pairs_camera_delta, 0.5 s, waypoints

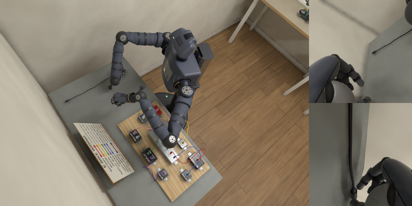R -257 -272 1699, 56 -21 80, -62 -75 24, 10, tips 15 29 124, 15 65 125, 6 43 74, -10 40 66, -21 39 60. L -256 3 1358, -48 56 68, 83 55 13, 10, tips 15 -29 124, 15 -65 125, 6 -43 74, -10 -40 66, -22 -39 60. Base. Camera 1448, 12 -43 -89

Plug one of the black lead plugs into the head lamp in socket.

R: position x=+0 y=+3 z=+6 rotation rx=-0.1 ry=-0.1 rz=+0.0 grip=-6 thumb thumb_x=-1 thumb_y=+4 thumb_z=+0 index index_x=+0 index_y=-5 index_z=+0 middle middle_x=+0 middle_y=+0 middle_z=+0 ring ring_x=+0 ring_y=+0 ring_z=+0 little little_x=+0 little_y=+0 little_z=-1 | L: position x=+0 y=-1 z=+0 thumb thumb_x=+0 thumb_y=+0 thumb_z=+0 index index_x=-1 index_y=+1 index_z=+0 middle middle_x=+0 middle_y=+0 middle_z=+0 ring ring_x=+0 ring_y=+0 ring_z=-1 little little_x=+0 little_y=+0 little_z=+0 | base forward=+0 left=+0 turn_left=+0.0
